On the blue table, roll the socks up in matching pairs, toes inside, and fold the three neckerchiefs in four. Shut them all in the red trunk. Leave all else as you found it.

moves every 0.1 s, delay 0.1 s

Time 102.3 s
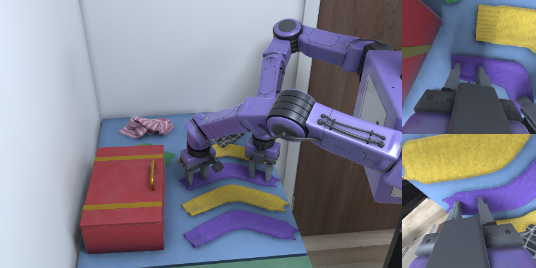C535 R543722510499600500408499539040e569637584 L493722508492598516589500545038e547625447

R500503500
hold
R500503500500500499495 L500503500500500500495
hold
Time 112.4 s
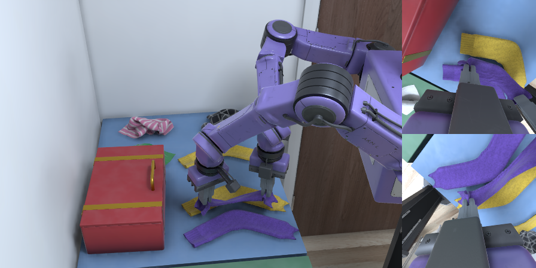C535 R543706471501600501408500538003e555626550 L500706466491598515587500549003e553596417

R502514484 L502514483
R501515486 L502515486
R502515486500499500500 L502516486
R502515486e497513486 L501515486
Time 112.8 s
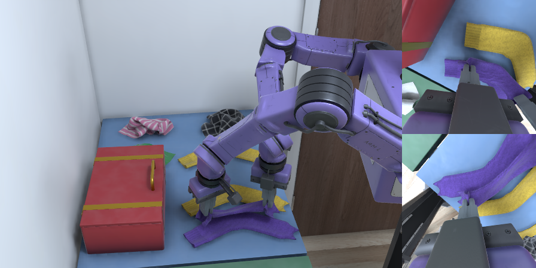C535 R543710466501600500408501538003e554629545 L501710461491598515587500550003e552597414

R502516487 L501515487
R501516489 L501515489
R501516491 L502516490
R501516491 L502516490
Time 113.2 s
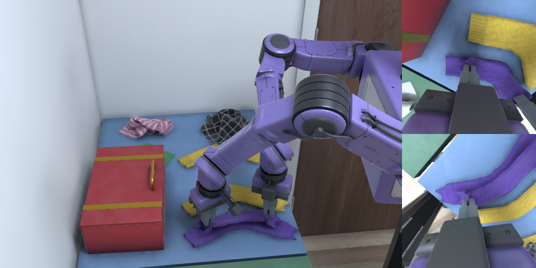C535 R544715462501600501407501538003e553633541 L501715457491598515587500550003e550600413

R501516491 L501516490
R501515491 L501515491
R501511493 L501511494
hold
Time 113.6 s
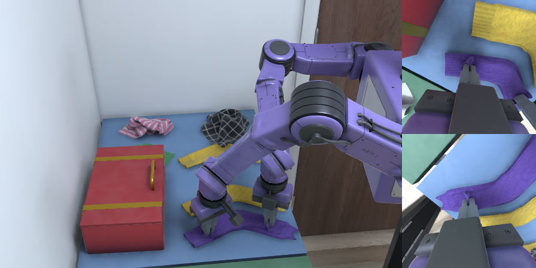C535 R544720460501600501407501538003e553635537 L501720454491598515587500550003e549602412

hold
hold
hold
hold
R501500499500500500510 L498500499500500500510
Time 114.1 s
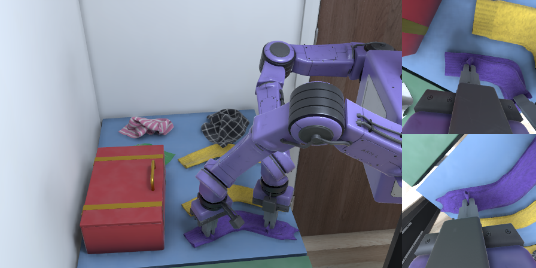C535 R544721459501600500407500538003e553636537 L502720454491598515587500550003e549602412

R503500499500500500512 L497500498500500500513
R504500498 L495500498
R505500498500500500508 L495500498500500500508
R505499498 L495499498
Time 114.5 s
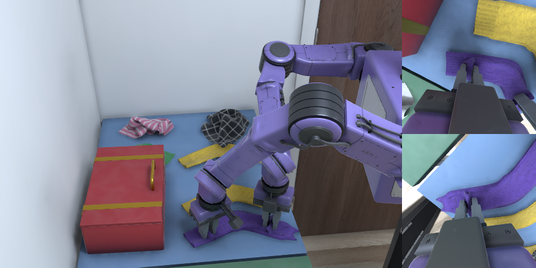C535 R545721459501600500407500538023e553635536 L501721453491598515587500550024e549603411

R505499498500500500508 L496499497500500500508
R505499498e500501500 L496499497
R505500498500500500508e500502501 L496499497500500500508
R505500498 L495499498
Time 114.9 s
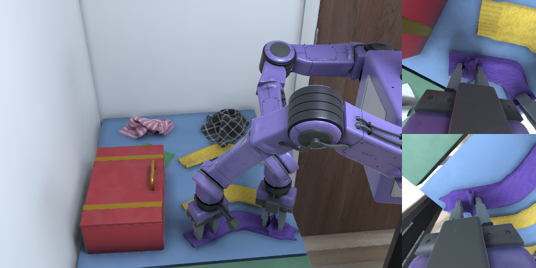C535 R546721458501600500407500538031e553635536 L499720452491598515587500550032e548603411

R505498499 L495497499
R503489504 L496489504
R501478509 L497479509
R499470513e502482517 L498471513e508487500
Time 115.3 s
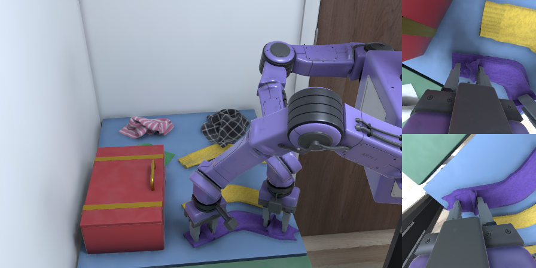C535 R548719458501600500407500538039e553634537 L498719452492598515587500550040e549602410

R499467516e503481520 L499468516e508486501
R499472522e503485524 L498473522
R498479528500500499497 L497480527500500500497
R497485532500500499497 L496485533
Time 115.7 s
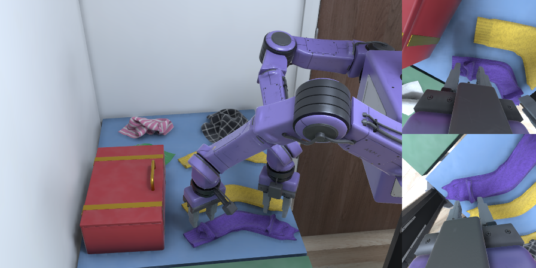C535 R548710463500600500407500538039e554629542 L497710457491598515587500550040e551599411

R496487535 L497488535500500500497
R496488535 L496488536
R497488535e510492534 L497488535
R497488535e511495534 L497488535
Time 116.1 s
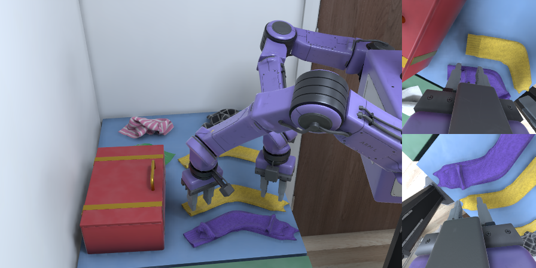C535 R546705475501600500407501538036e557625555 L496705469491599515587500550036e551599419

R497489533e511497531 L497489533
R497492524 L498492525
R499496514
L500498505
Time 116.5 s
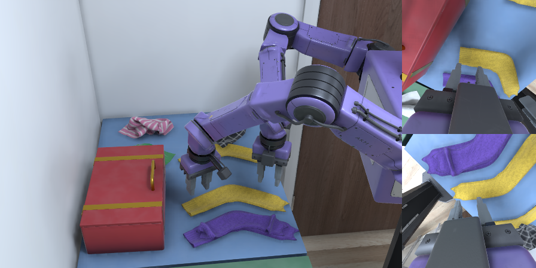C535 R545702484501600500407501538036e560624564 L495702479491599515587500550036e551600424

hold
hold
hold
Re501491496
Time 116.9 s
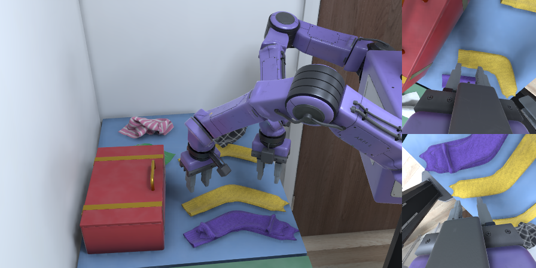C535 R545702485501600500407501538036e560624564 L495702479491598515587500550036e551600425

Re503477491
R500499499e506463485
Re509456480 L500500499
Re512454476
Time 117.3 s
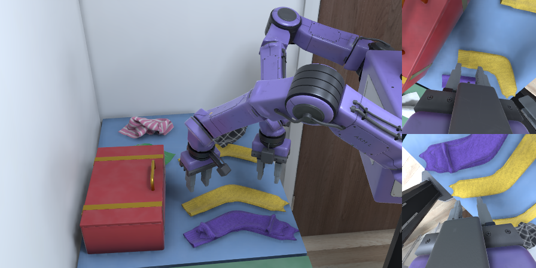C535 R545702485501600500407501537036e561615561 L495702479491598515587500550036e551600424

Re514455473
Re514461475
hold
hold
